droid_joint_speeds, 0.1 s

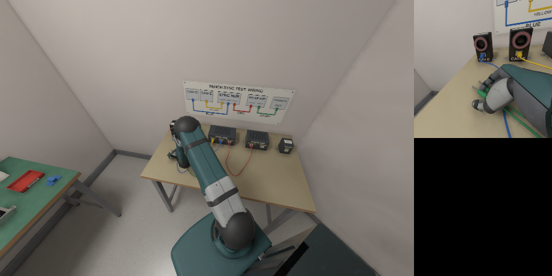R joints 2 59 109 -46 63, 681 10 19, 56 51 -65, 67 -74 -1, 16, tips 15 25 124, 16 68 125, 7 43 74. Torso joints 635. Base. Head -32 44. Camera 8 129 810, 60 -38 -70, -53 -84 0

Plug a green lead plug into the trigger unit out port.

[0.01, 0.01, 0.02, -0.03, 0.00, 0.83, -0.001, 0.022, 0.000, 0.000, 0.000, 0.000, 0.000, 0.000, 0.000, -0.001, 0.000, 0.000, 0.00, 0.00, 0.00]
